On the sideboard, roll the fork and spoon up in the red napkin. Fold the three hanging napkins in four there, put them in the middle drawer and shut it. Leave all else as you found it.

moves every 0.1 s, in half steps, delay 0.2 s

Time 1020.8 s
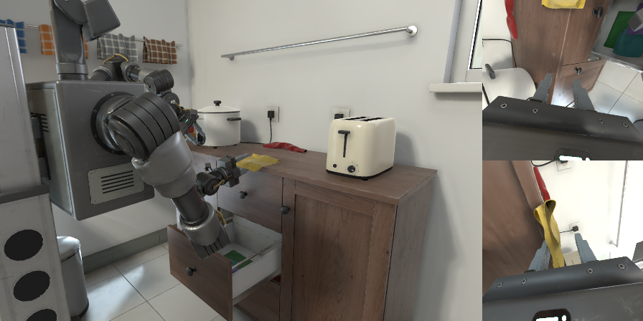C513 R507565534570480568486402486047e477594431 L455546555548574547447567449040e376472554

R501490503493500507500
R501490503493500507500
R502492501492500509500
R502492501492500509500
R502492501492500509500
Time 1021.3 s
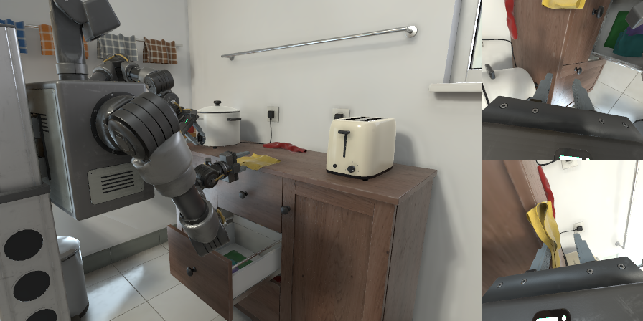C513 R507563534571488569492401491044e476593433 L455546555548574547447567449040e376472554

R502492501491500511500
R503492502489500509500
R503492502489500509500
R503494502490500512500
R504494505491500511500e482490519
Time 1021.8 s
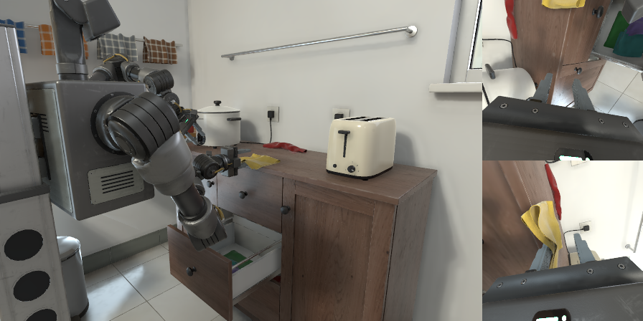C513 R508561535572501570501400500044e475591436 L455546555548574547447567449040e376472554

R506494506492500509500
R507496504492500509500
R507496504493500507500
R508496506493500507500
R507498507494500506500
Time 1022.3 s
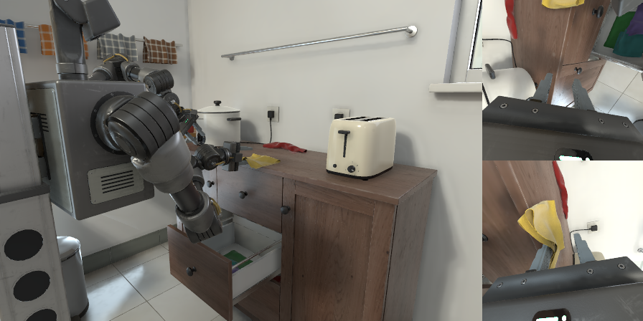C513 R509559536571513569510401509044e472589441 L455546555548574547447567449040e376472554

R506498509
R509498508
R509498508
R508500506
R508500506
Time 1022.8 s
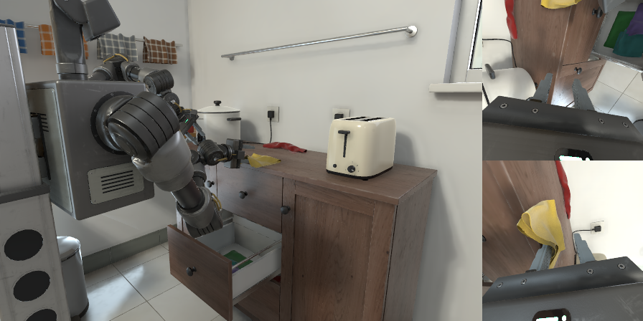C513 R511559538571517569513402512044e472586444 L455546555548574547447567449040e376472554

R509500508
R508498510
R507500507
R507500507
hold
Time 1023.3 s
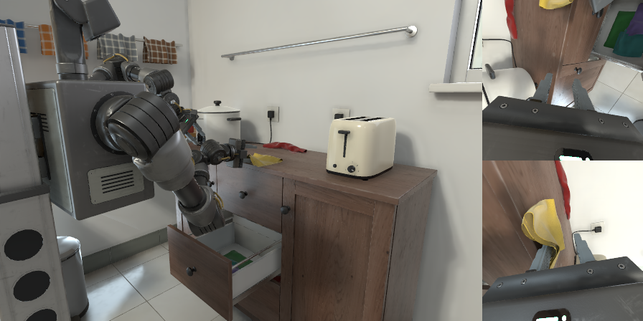C513 R514559540571517569513402512044e473585445 L456546555548574547447567449040e376472554

R502498501
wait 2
R502500501500500500485
R505500503500500500470
R507500504
R504500505500500500460
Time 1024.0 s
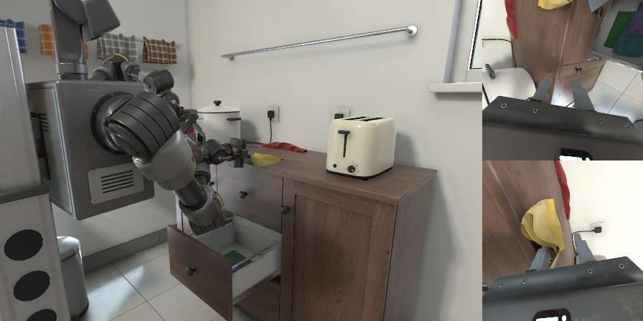C513 R514559541571517569513402512044e474585445 L455546555548574547447567449040e376472554

R504502505500500500472
R502502504
R502504501
R500504500
hold
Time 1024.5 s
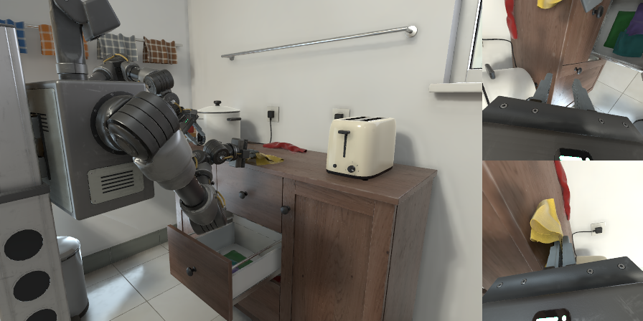C513 R516559543571517568513402512003e475584446 L455546555548574547447567449040e376472554

hold
hold
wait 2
R504494498500492500500
R509488497500484500500
R511484495502480501500
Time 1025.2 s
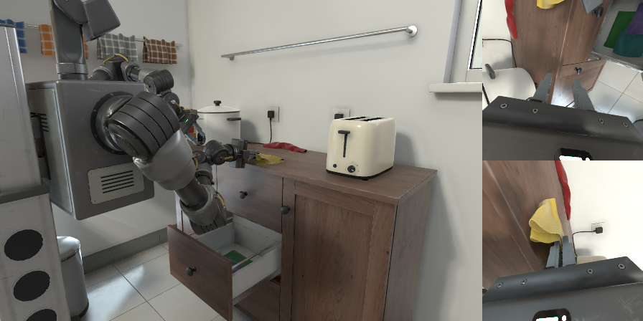C513 R516559543570517569513402512003e475584446 L455546555548574547447567449040e376472554

R509484494502480501500
R507482493500480500500
R507482493500480500500
R506482494500480500500
R507480493500482500500
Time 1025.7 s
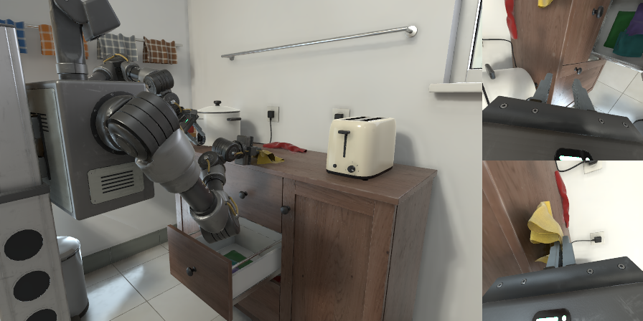C513 R518555541557518580511402514003e484587438 L455546555548574547447567449040e376472554

R506478492500482500500
R504480493500480500500
R504478493497476501500
R503474492493474503500
R501474491491476503500
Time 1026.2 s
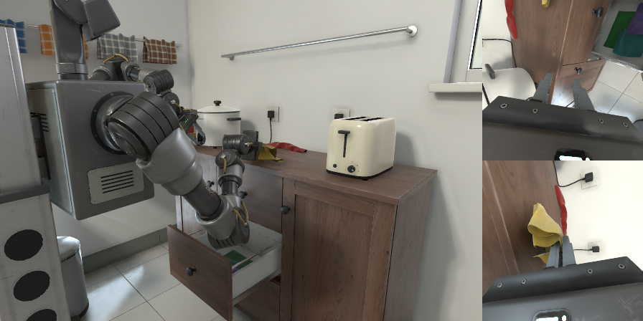C513 R520550540543518589508402516003e491588431 L455546555548574547447567449040e376472554

R499474490490476501500e511470538
R497472491490474501500e533452544
R498470489489474502500e547436548
R498472489488472504500e562424541
R495474489486472503500e579422519
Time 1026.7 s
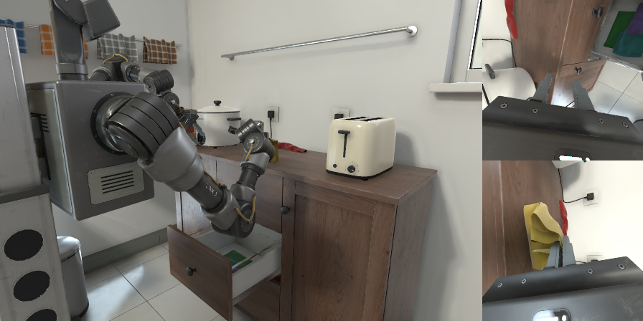C513 R520543537522526594504403525003e494583437 L455546555548574547447567449040e376472554

R494478487486472503500e593424494
R491486485486472503500e594430474
R487492484484472502500e592430462
R483494482482472498500e590420459
R478498476479474496500e580418459
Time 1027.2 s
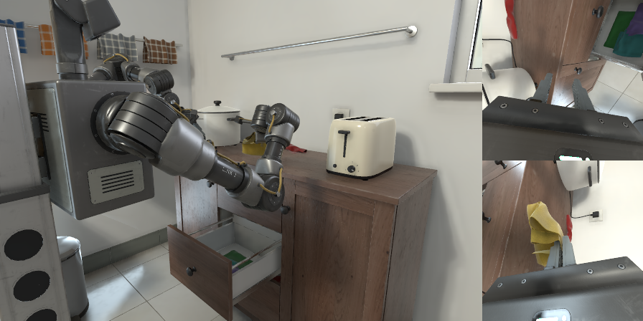C513 R519538533499537593499407537003e514565439 L456546555548574547447567449040e376472554

R470500469479474496500e568416463
R464502464479474496500e555420467
R459504464479474496500e544420477
R456504461477474495500e535422483
R456504461477474495500e528424487
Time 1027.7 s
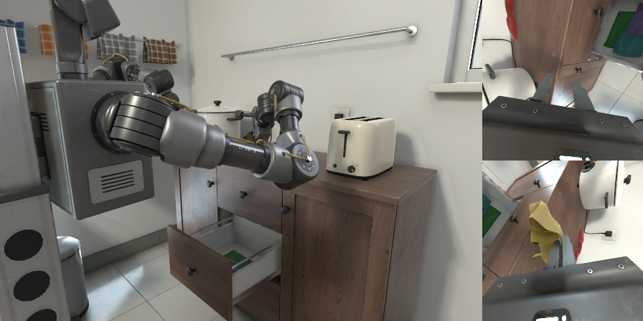C513 R512538525481553582485416551003e534545429 L456546555548574547447567449040e376472554

R458504462479474496500e520430492
R460506466479474496500e514432497
R461514472480476494500e507444504
R464524479482478491500e501458510
R462538485485480490500e499468509
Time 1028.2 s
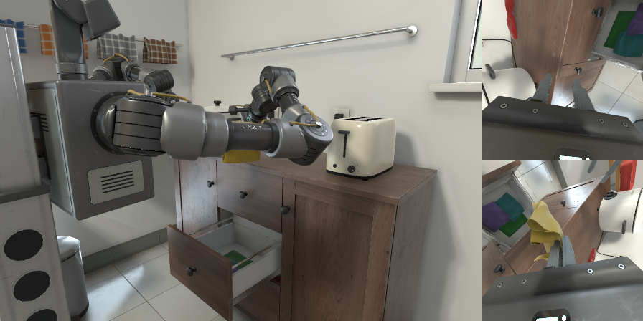C513 R501540515468569564469428562003e540526425 L456546555548574547447567449040e376472554

R460552488485482490500e497474512
R461564491485484490500e495478516
R460572495486484488500e491478521
R462574499488484490500e491478525
R466572501487484491500e486478529
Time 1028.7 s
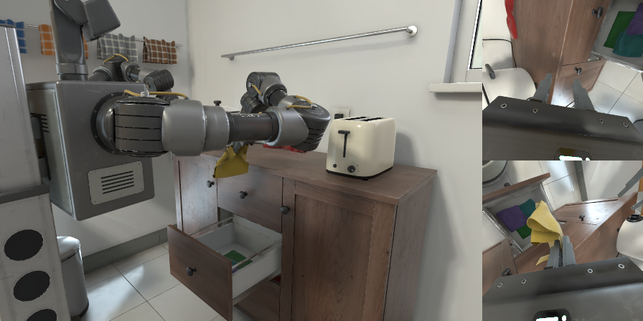C513 R490555512465582546450442565003e539517429 L456546555548574547447567449040e376472554

R471568505488488492500e483482529
R476560508493492496500e485504526
R478560507e489528517
R478560507498498499500
R479560510499498497500
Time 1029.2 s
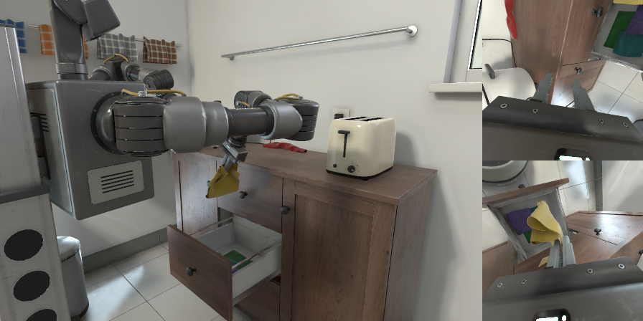C513 R482571513466587536441450564003e536514435 L455546555548574547447567449040e376472554

R480560513499498497500
R480560516499498497500
R482558517499498497500
R487544513
R494520506
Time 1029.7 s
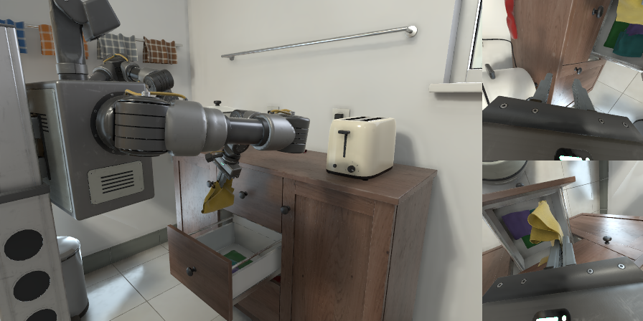C513 R477588517467588534439452563003e532524440 L455546555548574547447567449040e376472554

R498504499500500500500
R501498498
hold
hold
hold
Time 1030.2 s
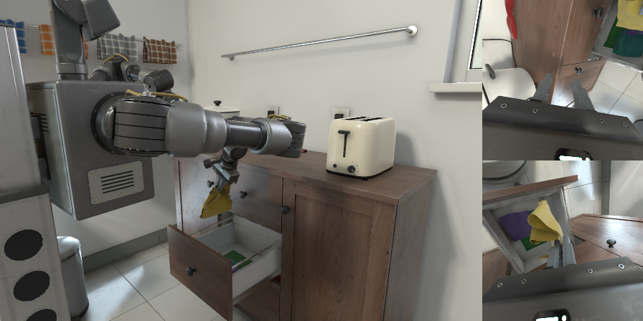C513 R476592518467588534439453563003e530528442 L456546555548574547447567449040e376472554

hold
hold
hold
hold
hold
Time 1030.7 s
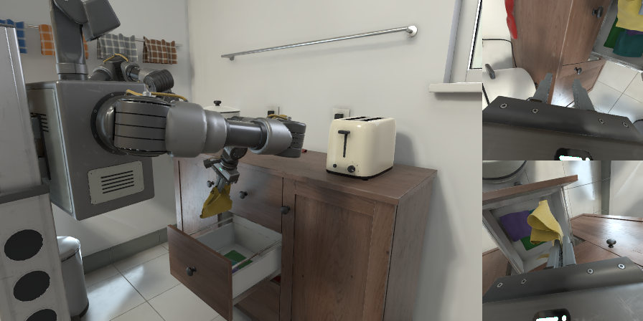C513 R476592518467588534439453563003e530528442 L456546555548574547447567449040e376472554

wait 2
R500502500
R500508500e500504500 Le498502499
R500512500e500510500 Le495504497
R500516500e500518500 L500498500e493506496
R500520500e500522500 Le492508494
R500526500e500526500 Le491512492
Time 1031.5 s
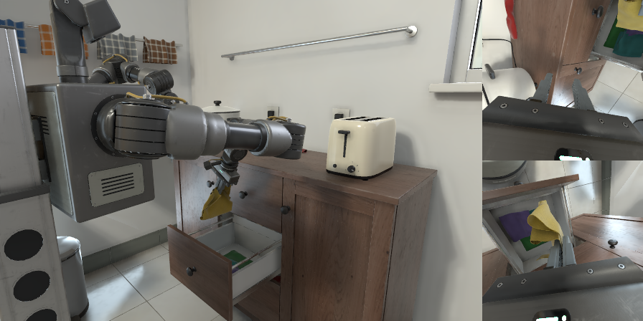C513 R476594518467588534439453563003e530529442 L456546555548574547447567449040e375472553

R500530500e500530500 Le491514492
R498534499e500534500 L500498500e489514491
R500536500e500536500 Le488516490
R500540500e500540500 Le488518490
R500542500e500542500 Le488520490
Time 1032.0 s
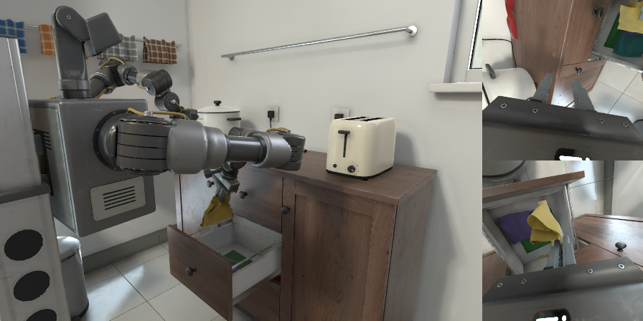C513 R476602518467588534439453563003e530536442 L456546555548574547447567449040e373475552

R500542500e500542500 Le489520488
R501544498e500544500 Le489522488
R501544498e500544500 Le489522488
R500544500e500544500 Le489522488
R500542500e500542500 Le492522487
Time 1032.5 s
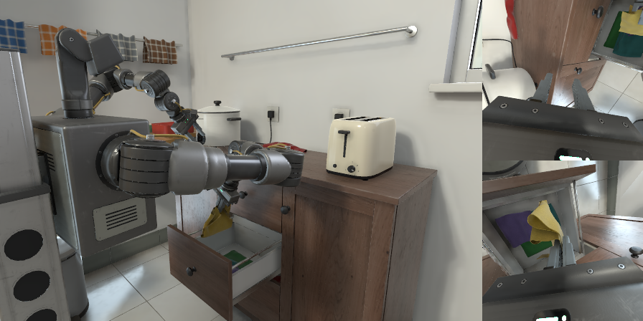C513 R476615518467588534439453563003e530550442 L455546555548574547447567449040e369482548

R500540500e500540500 Le492522487
R500538500e500538500 Le492524487
R500534500e500536500 L500500500e493522488
R498530499e500532500 L500500500e495518489
R498526499e500528500 Le497516491
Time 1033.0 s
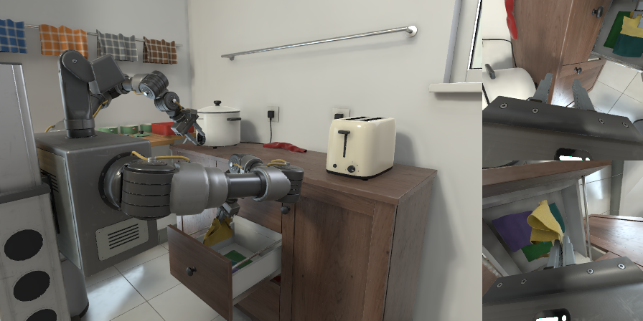C513 R476625518467588534439453563003e530559442 L455546555548574547447567449040e367487545

R500522500e500522500 Le496514492
R500518500e500518500 Le497512493
R500514500e500514500 L500502500
R500510500
hold
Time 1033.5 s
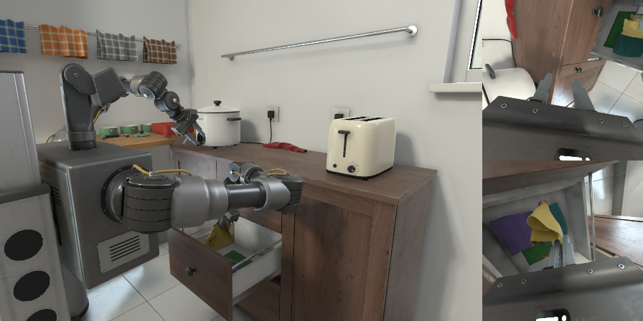C513 R476631518467588534439453563003e530566442 L455546555548574547447567449040e366491543

hold
hold
R476506522
R453514546
R445520555
R450520551
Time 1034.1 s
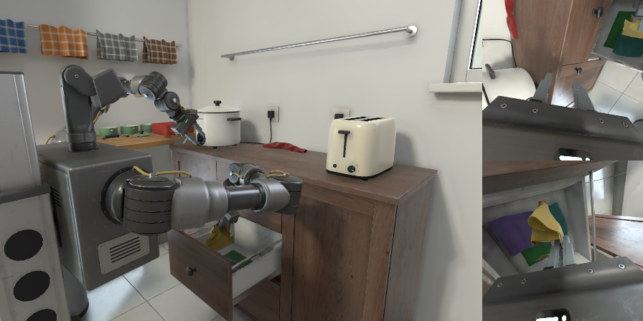C513 R472633521467588534439452563003e526568448 L456546555548574547447567449040e366492543

R461520541501500498500
R467524536
R475528531
R480530530
R487532527500500500500
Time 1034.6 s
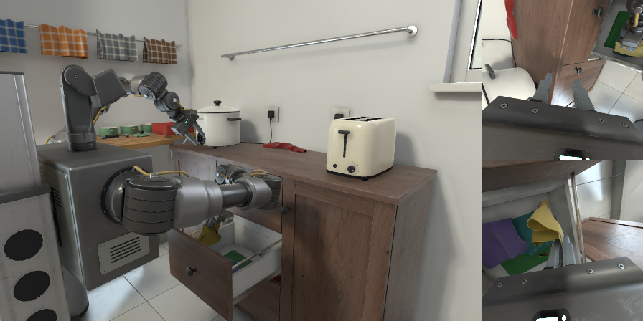C513 R462638532467588534438453563003e516570457 L455546555548574547447567449040e366492543

R489534524
R494536520
R500536514
R503536509
R506538506502500501500
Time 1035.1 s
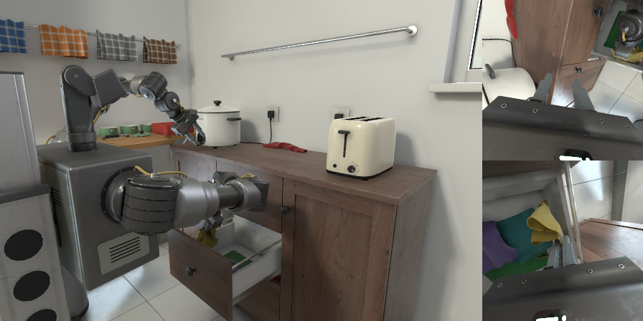C513 R458648539467588533438453563003e507576462 L455546555548574547447567449040e366492543

R508538503
R509534501502500501500
R508526496503500502500
R509522494
R512520489503500502500
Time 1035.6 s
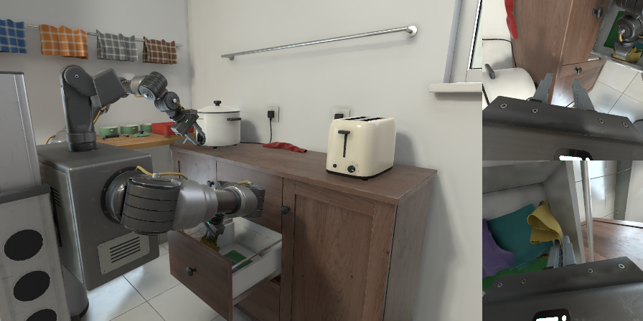C513 R460657541466588534439452563003e505580462 L456546555548574547447567449040e366492543

R514518486503500502500
R517516482503500502500
R518514481502500504500
R518514481502500504500
R518514481
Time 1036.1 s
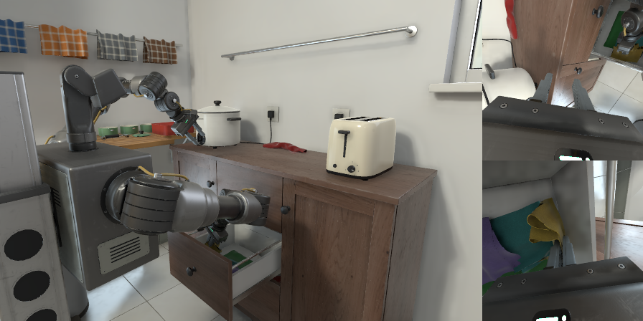C513 R464663537464586537440449561003e510586456 L455546555548574547447567449040e366492543

R517512482503500502500
R517514482503500502500
R517514482502500504500
R518512483502500504500
R519510482505500503500
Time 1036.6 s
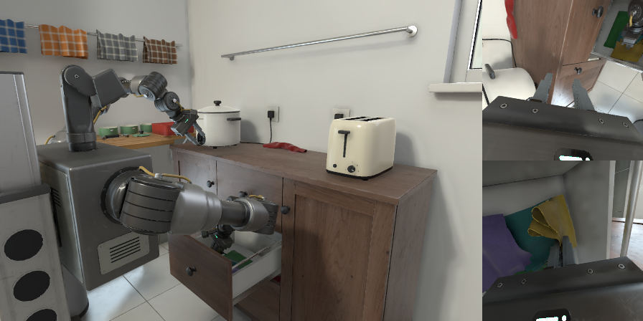C513 R468666532462584539441446560003e515589450 L455546555548574547447567449040e366492543

R520512480505500503500
R519512479
R517510482502500504500
R512506489
hold
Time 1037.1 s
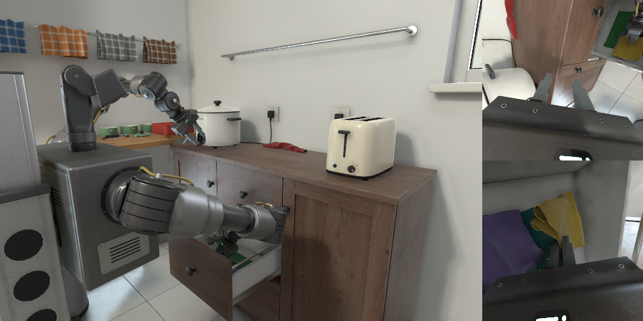C513 R473669527460582541443442559003e520592443 L456546555548574547447567449040e366492543

hold
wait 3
R500500500
R500504500
R500510500502500501500
R500512500
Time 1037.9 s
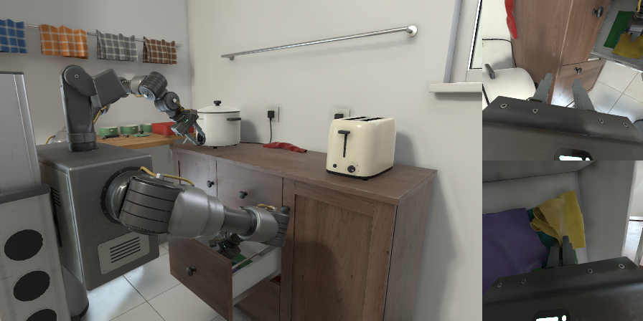C513 R474670526459581542444441558003e521593441 L455546555548574547447567449040e366492543

R501512498502500501500
R501510498
R501510498502500501500
R500510500502500501500
R500512500502500501500
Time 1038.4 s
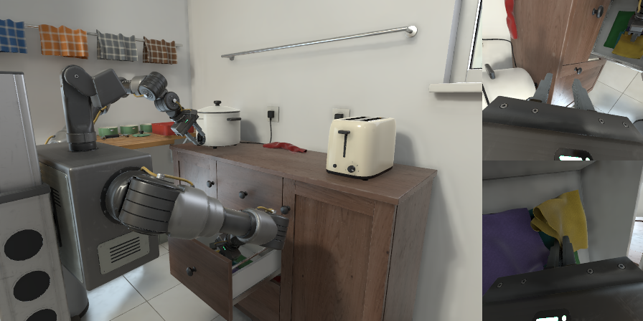C513 R474673526458580543444440557003e520595441 L455546555548574547447567449040e366492543

R500512500502500501500
R500508500502500501500
hold
hold
hold
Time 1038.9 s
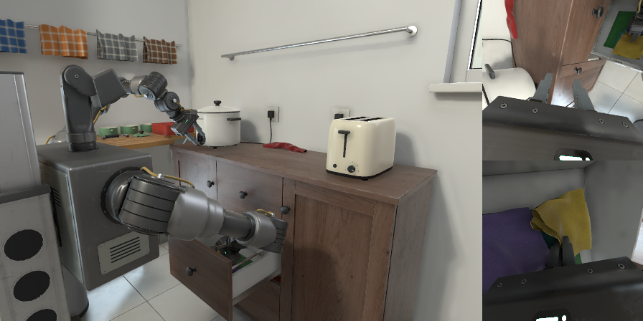C513 R474676526457579544445439557003e520597440 L456546555548574547447567449040e366492543

R500498500500500500515
R500498500500500500518
R500498500
R500498500
hold
R501498498
